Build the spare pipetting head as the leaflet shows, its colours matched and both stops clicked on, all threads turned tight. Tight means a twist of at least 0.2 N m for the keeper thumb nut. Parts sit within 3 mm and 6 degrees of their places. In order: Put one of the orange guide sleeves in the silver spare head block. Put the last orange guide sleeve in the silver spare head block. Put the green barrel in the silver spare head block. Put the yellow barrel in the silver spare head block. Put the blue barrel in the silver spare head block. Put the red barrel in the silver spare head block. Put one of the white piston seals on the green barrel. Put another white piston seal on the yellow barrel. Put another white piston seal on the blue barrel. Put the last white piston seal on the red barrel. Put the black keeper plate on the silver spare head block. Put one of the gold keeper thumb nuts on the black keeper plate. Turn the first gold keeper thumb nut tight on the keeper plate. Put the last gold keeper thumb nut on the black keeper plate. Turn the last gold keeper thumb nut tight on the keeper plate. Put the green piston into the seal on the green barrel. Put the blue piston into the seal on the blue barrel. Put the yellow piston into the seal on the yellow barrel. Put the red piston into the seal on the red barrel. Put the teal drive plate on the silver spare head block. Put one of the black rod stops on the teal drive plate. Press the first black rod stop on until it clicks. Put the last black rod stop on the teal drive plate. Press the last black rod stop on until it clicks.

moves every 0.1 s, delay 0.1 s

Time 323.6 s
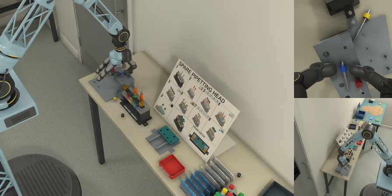C547 R468861631500600500402500481024t500475658i530625657m500522660r470625657e412699593

R500500500
hold
hold
hold
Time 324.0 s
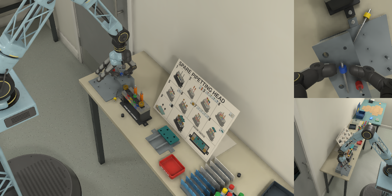C547 R468862631500600500402500481024t500475658i530625657m500522660r470625657e412699593

Rt500502500m500499500
Rt500505500m500495500
hold
Rt500504500
Rt500503500m500495500
Rt500503500
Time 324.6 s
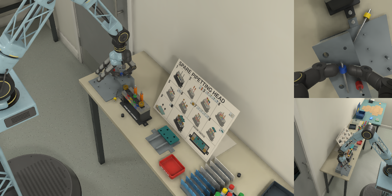C547 R468862631500600500402500481015t500480658i530625657m500518660r470625657e412699593

Rt500499499m500499499
Rt500501499i500496504m500497498r500496504
Rt500502497i500493506m500494496r500493506
Rt500503498i500493506r500493506
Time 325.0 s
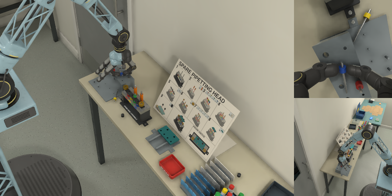C547 R468862631500600500402500481014t500480658i530624657m500517660r470624657e412699593

Rt500505498i500492506m500494497r500492506
Ri500492506m500494498r500492506
Ri500492506r500492506
Ri500492505r500492505
